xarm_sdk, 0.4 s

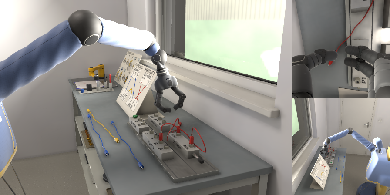R 939 -29 113, 21 -16 -96, -98 -2 -21, 15, tips 0 -20 158, 15 17 160, -15 18 160. Base. Camera 573 -1284 538, 18 95 -27, 98 -19 -1
arm.set_servo_cartesian([939.0, -28.7, 112.6, -167.5, -9.5, -90.8])
arm.set_gripper_position(81)
arm.move_thumb(0.0, -19.5, 158.5)
arm.move_index(15.2, 17.3, 159.8)
arm.move_middle(-15.2, 17.8, 159.9)
base.move(0.0, 0.0, 0.0)

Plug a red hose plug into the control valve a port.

arm.set_servo_cartesian([958.6, 6.6, 98.4, -177.7, 7.4, -105.4])
arm.set_gripper_position(80)
arm.move_index(15.2, 17.2, 159.9)
arm.move_middle(-15.2, 18.1, 159.8)
base.move(0.1, 0.0, 0.0)
